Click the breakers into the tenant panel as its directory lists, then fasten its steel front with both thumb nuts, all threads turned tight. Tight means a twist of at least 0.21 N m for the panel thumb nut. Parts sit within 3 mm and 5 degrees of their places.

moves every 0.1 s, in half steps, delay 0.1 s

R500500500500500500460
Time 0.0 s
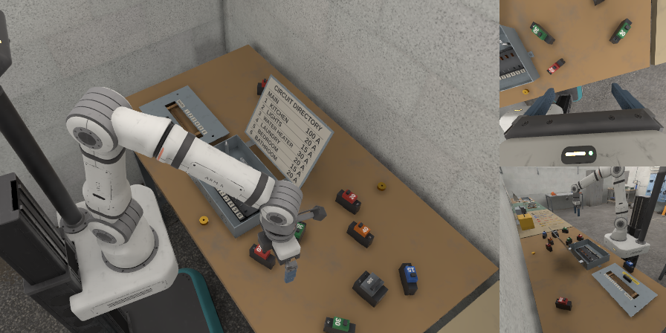C552 R510731365500600500538500407110e426641391

R513506500500500500460
R535514502500500500460
R566528503500494500461
R593538503500486500500
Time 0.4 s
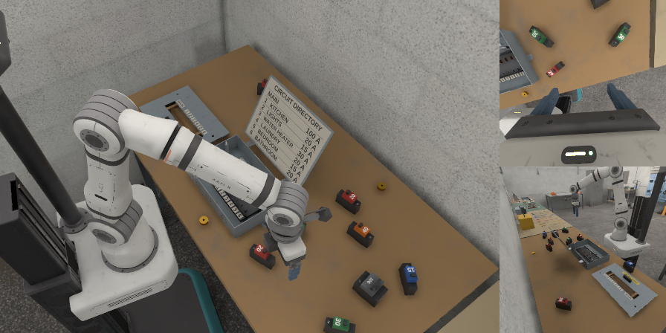C552 R517734365500600500539500408085e433643389

R610546502500482500500
R616550502501480498500
R618552502499480498500
R618552502499478498500
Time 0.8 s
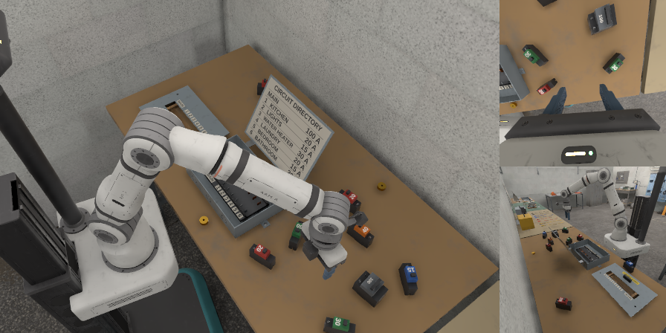C552 R540744365500600500551500414064e455653385

R618554504501478498500
R616556504501480498500
R608556503501482498500
R595556504498482499500
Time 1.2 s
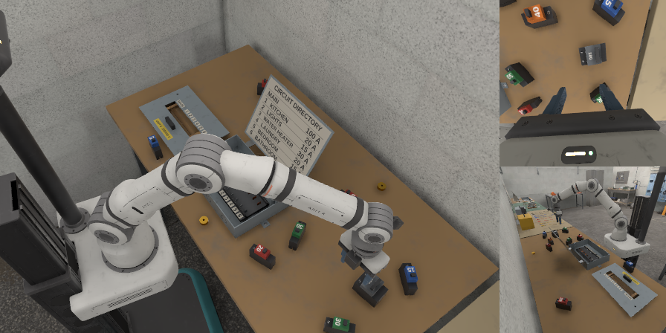C552 R564756366500600500563501423064e477670383

R569552500499488498500
R540546499501494498500
R517528499
R506512500
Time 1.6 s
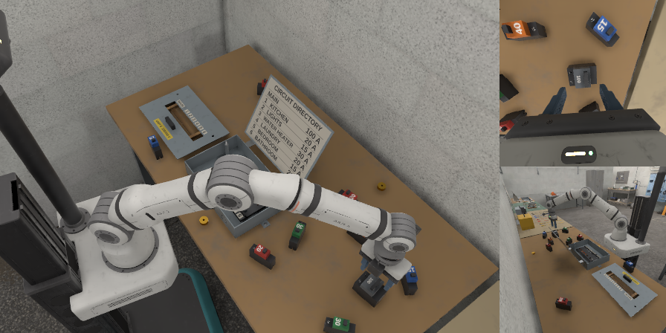C552 R574766366500600500568500427064e486682382

hold
hold
hold
hold
R501520504
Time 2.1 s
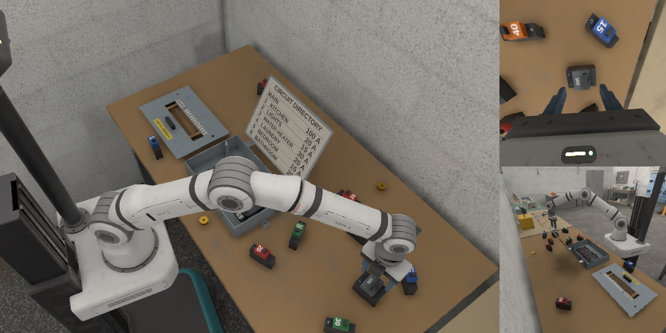C552 R575766367500600500568500427064e486682382

R500544508
R500562506
R501560502500500500464
R500544500
